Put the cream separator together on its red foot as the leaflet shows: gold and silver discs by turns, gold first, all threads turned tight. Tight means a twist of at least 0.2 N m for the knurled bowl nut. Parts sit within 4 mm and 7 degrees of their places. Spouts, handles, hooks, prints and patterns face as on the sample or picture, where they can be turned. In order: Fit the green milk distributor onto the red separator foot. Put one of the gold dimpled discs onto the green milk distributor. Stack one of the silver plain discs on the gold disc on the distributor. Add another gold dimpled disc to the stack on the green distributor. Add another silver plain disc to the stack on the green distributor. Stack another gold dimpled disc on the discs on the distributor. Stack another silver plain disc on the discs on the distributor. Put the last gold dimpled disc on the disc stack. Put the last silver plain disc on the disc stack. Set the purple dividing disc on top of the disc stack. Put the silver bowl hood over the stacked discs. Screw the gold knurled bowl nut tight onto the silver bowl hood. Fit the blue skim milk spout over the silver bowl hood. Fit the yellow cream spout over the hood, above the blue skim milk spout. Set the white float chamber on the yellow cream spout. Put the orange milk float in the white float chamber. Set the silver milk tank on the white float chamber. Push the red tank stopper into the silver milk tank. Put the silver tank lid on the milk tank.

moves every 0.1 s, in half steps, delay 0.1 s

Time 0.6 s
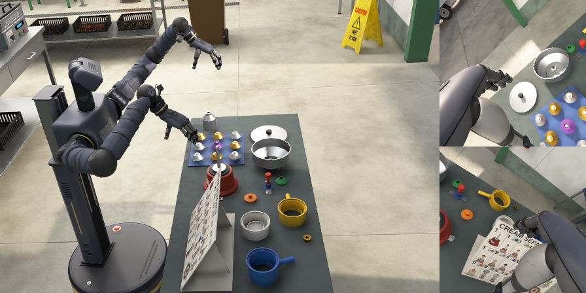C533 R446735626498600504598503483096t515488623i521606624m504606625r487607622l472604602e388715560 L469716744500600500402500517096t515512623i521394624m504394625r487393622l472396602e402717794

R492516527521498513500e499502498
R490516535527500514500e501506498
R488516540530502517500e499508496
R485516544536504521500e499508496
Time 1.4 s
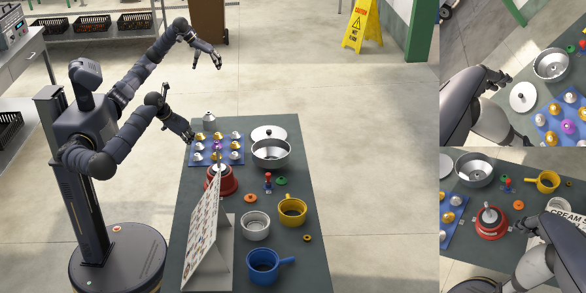C533 R440740645474583549593536488096t515488623i521606624m504606625r487607622l472604602e388717559 L469716744500600500402500517096t515512623i521394624m504394625r487393622l472396602e402717794

R487480557557518540500e498512493
R492470554560522543500e496514491
R500458548565526548500e496514491
R513450539565530555500e496516491
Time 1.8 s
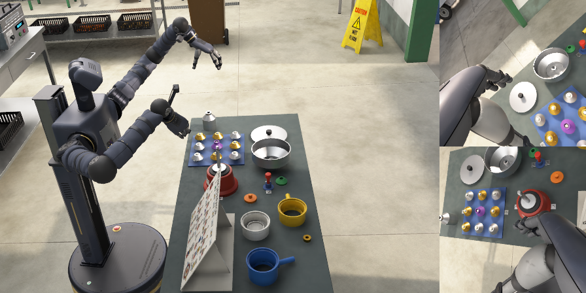C533 R437734658464544582576565498096t515488623i521606624m504606625r487607622l472604602e387719558 L469715744500600500402500517096t515512623i521394624m504394625r487393622l472396602e402717794

R528442527568536560500e498516493
R544438515569540564500e495516490
R561440499570542568500e495516490
R577446481570544573500e498516493
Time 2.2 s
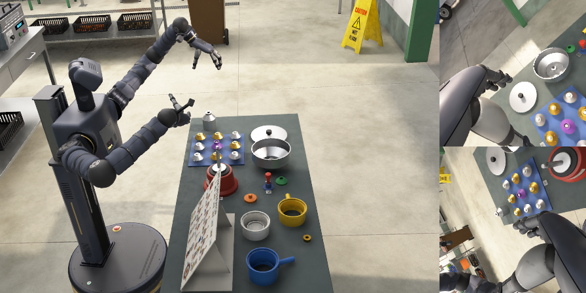C533 R445719664483484597542588522096t515488623i521606624m504606625r487607622l472604602e387723556 L469716744500600500402500517096t515512623i521394624m504394625r487393622l472396602e402717794

R588452463569546577500e496514493
R590458449569544577500e494512492
R581464443568542574500e492510491
R567468443566538574500e488504490
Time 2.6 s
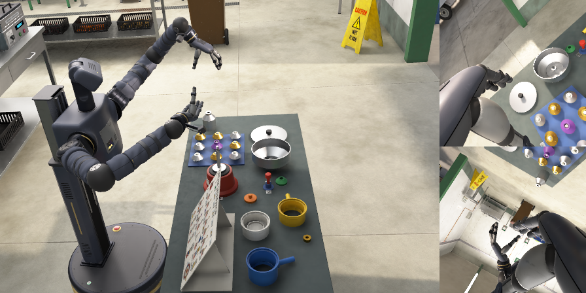C533 R466707655535443574506580559096t515488623i521606624m504606625r487607622l472604602e386725554 L469716744500600500402500517096t515512623i521394624m504394625r487393622l472396602e402717794

R551470448565532571500e488498492
R534474454563526569500e486496492
R523484459559524567500
R513498464554520570500
